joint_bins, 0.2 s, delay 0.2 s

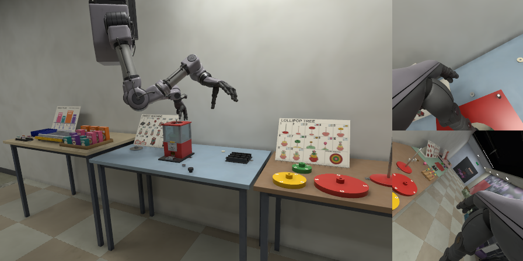R joints 5 12 122 146 92 -150, 480 -354 434, 5 -39 -92, 70 -64 30, 96, tips 15 -12 123, 26 105 124, 5 106 125, -16 106 122, -40 102 103. L joints -4 7 101 -13 -82 61, 409 361 272, -6 -20 -98, -52 -83 21, 96, tips 15 12 123, 26 -106 124, 5 -106 125, -11 -40 66, -27 -38 59. Torso joints 775. Base. Camera 109 -1374 524, 22 96 -20, 97 -23 -4

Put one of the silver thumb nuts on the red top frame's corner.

127 128 129 128 128 128 255 128 128 128 128 128 128 128 128 128 128 128 128 128 128 128 127 128 129 128 128 128 255 128 128 128 128 128 128 128 128 128 128 128 128 128 128 128 128 158 130 128
